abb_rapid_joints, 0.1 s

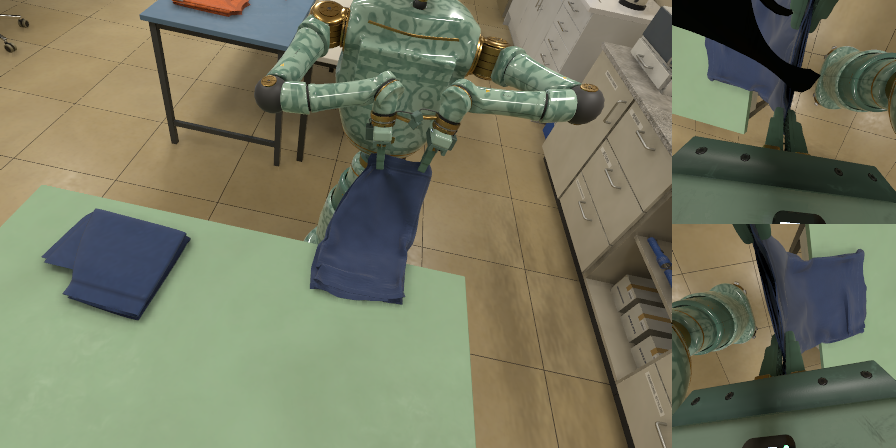R joints 79 22 -79 127 107 -117 49, 347 -15 1028, 18 16 -97, 98 1 18, 7. L joints 106 40 -103 137 105 -86 32, 344 103 1045, 18 -16 -97, -98 1 -18, 4. Torso joints 374. Base. Camera 1276 -112 1756, -68 1 -74, -14 98 14
T_ROB_R: MoveAbsJ [78.6,21.7,-79.3,126.7,107.4,-117.4,48.5], vmax, fine, tool0;
T_ROB_R: g_MoveTo 6.8;
T_ROB_L: MoveAbsJ [106.1,40.2,-102.6,137.2,104.7,-85.9,32.2], vmax, fine, tool0;
T_ROB_L: g_MoveTo 4.4;
Set_torso [373.9];
Set_base [0.0,0.0,0.0];

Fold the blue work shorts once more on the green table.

T_ROB_R: MoveAbsJ [78.5,21.7,-79.2,126.5,107.4,-117.4,48.3], vmax, fine, tool0;
T_ROB_R: g_MoveTo 6.7;
T_ROB_L: MoveAbsJ [106.0,40.2,-102.6,137.0,104.9,-85.8,31.9], vmax, fine, tool0;
T_ROB_L: g_MoveTo 0.0;
Set_base [2.6,0.0,0.0];
